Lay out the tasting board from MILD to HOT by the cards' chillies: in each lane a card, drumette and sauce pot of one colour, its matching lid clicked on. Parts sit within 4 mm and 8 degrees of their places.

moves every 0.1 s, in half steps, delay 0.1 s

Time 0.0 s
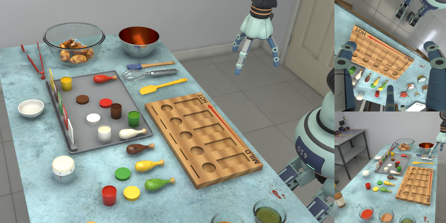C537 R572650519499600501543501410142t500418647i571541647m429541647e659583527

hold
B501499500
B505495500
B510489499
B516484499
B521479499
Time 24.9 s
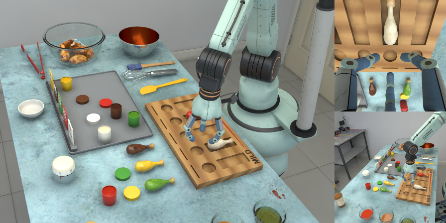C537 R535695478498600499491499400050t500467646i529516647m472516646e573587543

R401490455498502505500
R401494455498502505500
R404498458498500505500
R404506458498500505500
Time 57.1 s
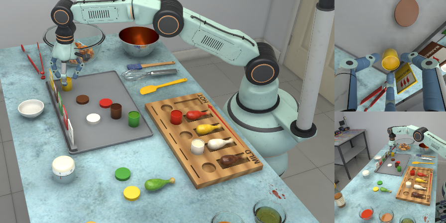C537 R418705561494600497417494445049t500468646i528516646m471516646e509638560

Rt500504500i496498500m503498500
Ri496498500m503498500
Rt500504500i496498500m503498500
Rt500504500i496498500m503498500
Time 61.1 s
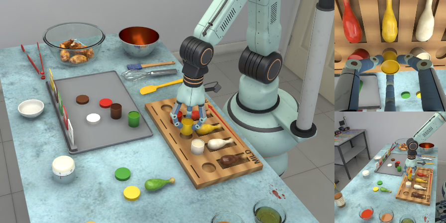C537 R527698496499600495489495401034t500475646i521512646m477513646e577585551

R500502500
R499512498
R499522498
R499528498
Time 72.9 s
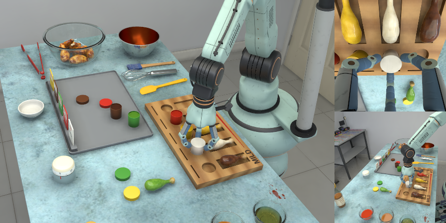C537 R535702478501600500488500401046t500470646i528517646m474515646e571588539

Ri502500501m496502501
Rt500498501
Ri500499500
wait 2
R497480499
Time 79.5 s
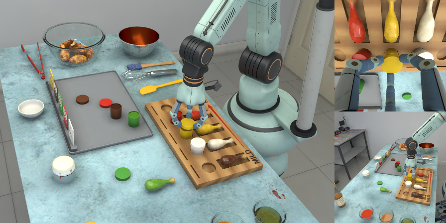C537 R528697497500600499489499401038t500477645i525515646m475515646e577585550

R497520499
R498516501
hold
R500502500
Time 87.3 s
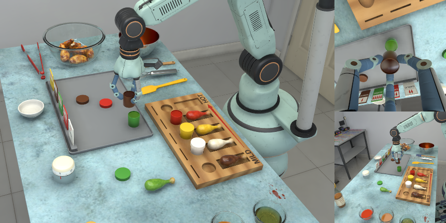C537 R481685511499600501461501408034t500474646i521512646m478512646e556593544

R581484434499488498500
R583492433499488498500
R582498431499490498500
R582500431499490498500
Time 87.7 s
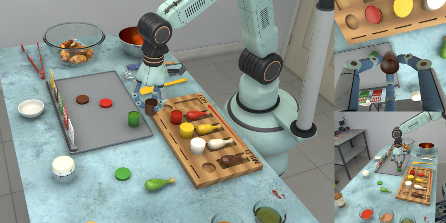C537 R499682496500600501469501405034t500474646i521512646m478512646e565589544

R582502431499488498500
R582504431499488498500
R584508430499488498500
R582512431500490500500
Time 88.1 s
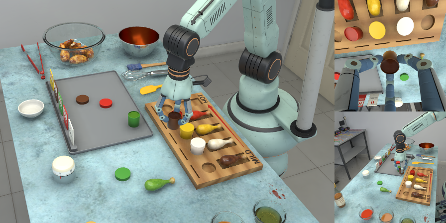C537 R518683481500600501477501403034t500474646i521512646m478512646e570588543

R582518431500490500500
R579528434499488498500
R573544439499490498500
R563554447499492498500
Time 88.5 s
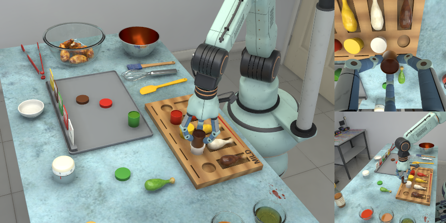C537 R535688466499600501486501401034t500474646i521512646m478512646e571588538

R539552468
R516544485
R505524496497498499500
hold
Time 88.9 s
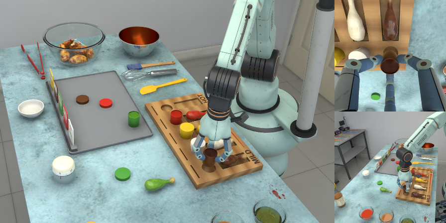C537 R543698460500600501488501401034t500474646i521512646m479512646e570591530

R500500500
R498500501
hold
hold
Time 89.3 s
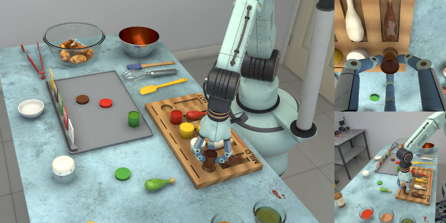C537 R543699460500600501489501401034t500474646i521512646m479512646e570591530

R502512499
R503524501
R502528499
R500526500t500508497i489495495m510495496
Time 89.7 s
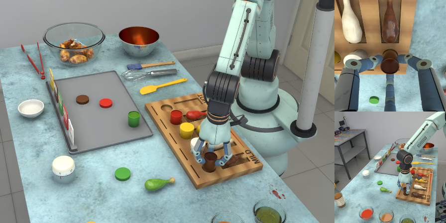C537 R543702460500600500489501401034t500474646i521512646m479512646e569592529

R500516500t500503499i496498499m504498499
Rt500499500i501500500m499500500
Rt500497500i503501500m497502500
Rt500495500i504502500m496502500
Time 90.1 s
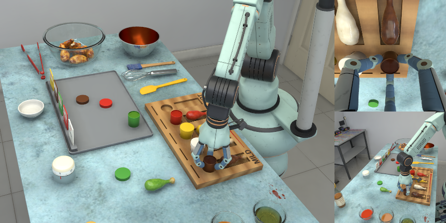C537 R543705460500600501489501401037t500473646i523512647m477512647e569592527

Rt500493500i507504500m494504500
Rt500495500i505504500
Rt500498500m497502500
Rm499501500
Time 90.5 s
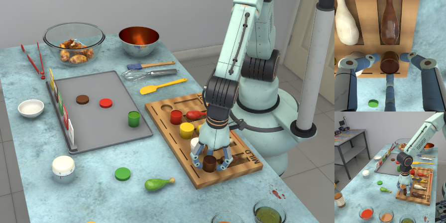C537 R543705460500600501489501401050t500466646i529516647m472516647e569592527

hold
hold
R500478500
R495456498
R469446486
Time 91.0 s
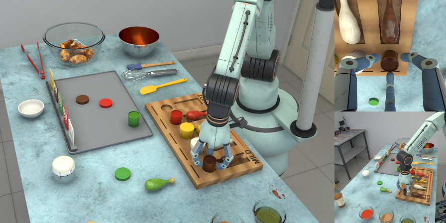C537 R543701459500600500489500401050t500467646i529517647m471516647e569592528

R438448475
R417468464
R404486458
R401498457
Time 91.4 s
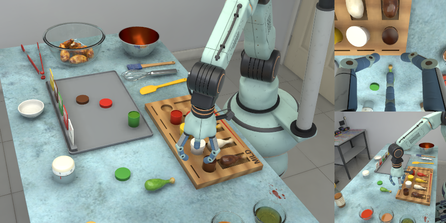C537 R529692454501600501489501401050t500467646i529517647m471516647e566594526

R401502457
R402508459
R409518461
R438528473
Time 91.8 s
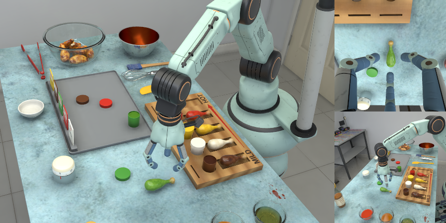C537 R507693445501600501489501401050t500467646i529517647m471516647e555604515

R466532485
R489520494
R497506499
hold
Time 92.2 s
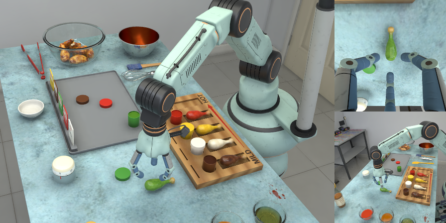C537 R501698442500600501489501401050t500467646i529517647m471516647e549611510

R500500500498502501500
hold
R500500500500500500500
R500504500
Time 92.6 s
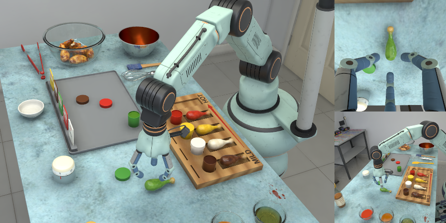C537 R501698442500600500488500401050t500467646i529517647m471516647e550611510

R500518500
R500532500500498500500
R497540499
R497540499t500504500i496497500m504498500
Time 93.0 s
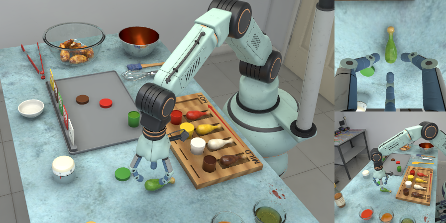C537 R500703442500600500489500401050t500467646i529517647m471516647e549612509

R500536500
R502530499t500504500i496497500m504498500
R500518500t500504500i495498500m504498500
Rt500504500i495498500m504498500
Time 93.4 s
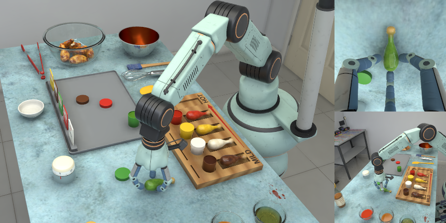C537 R500711442500600500489500401042t500471646i525514647m475514647e548614507

Rt500504500i495498500m504498500
Rt500504500i495497500m504498500
Rt500504500i498499500m504497500
Rt500502499i496498498m503498498
Rt500506498i491495496m509495496
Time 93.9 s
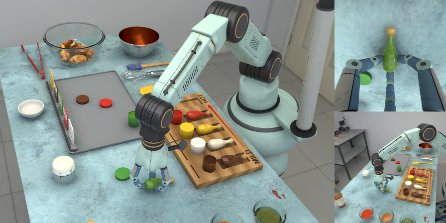C537 R500711442500600500489500401034t500475647i521513647m478512647e548615507

Rt500509496i486491493m513492493
Ri488493495m511494495
hold
R500496500t500508497i490494495
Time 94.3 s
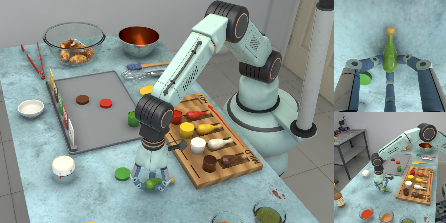C537 R500711442500600500489500401031t500476646i520511646m480511646e548615507

R501478504
R504458511
R511438532
R516428556
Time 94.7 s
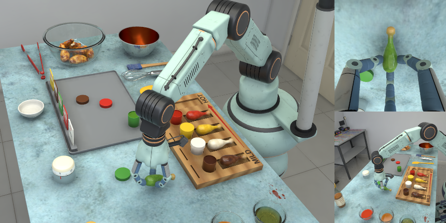C537 R501706443500600500489500401031t500476646i520511646m480511646e549612509

R519438576
R523454590
R525466597502498499500t500509496i487493494m512493494
R526476599
